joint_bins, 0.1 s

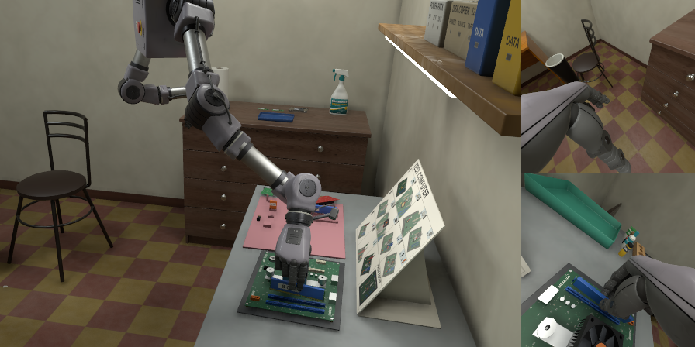R joints -17 51 54 24 -61 112, 141 -797 70, 0 1 -100, -55 -84 -1, 2, tips 15 38 124, 21 56 125, 5 54 125, -12 43 56, -28 40 51. L joints -29 -2 123 -27 -100 139, 218 359 139, 39 3 -92, 69 -67 27, 96, tips 15 12 123, 26 -105 124, 5 -106 125, -16 -106 122, -40 -102 103. Torso joints 618. Base. Camera -296 -1589 713, 36 85 -38, 93 -37 4

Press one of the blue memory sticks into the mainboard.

134 125 120 127 132 121 0 128 128 128 128 128 128 128 128 128 128 128 128 128 128 128 128 128 128 128 128 128 255 128 128 128 128 128 128 128 128 128 128 128 128 128 128 128 128 128 128 128
